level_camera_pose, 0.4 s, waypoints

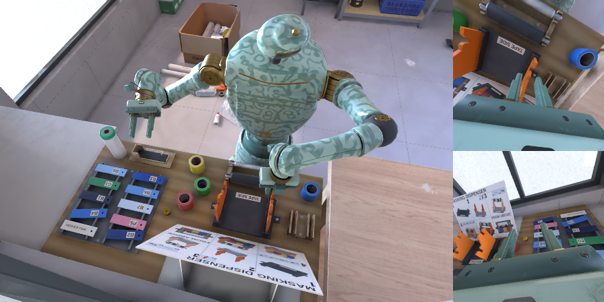R -317 723 576, -5 29 -95, -99 8 7, 50. L 128 812 399, -5 100 5, 100 5 -3, 26. Base. Camera 956, -3 82 57, 100 3 0
R421681394495529405401508507050 L532703350495600505600505497026 B500500500

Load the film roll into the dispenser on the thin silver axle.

R404685419471529409405504532072 L534707363484598514594511533026
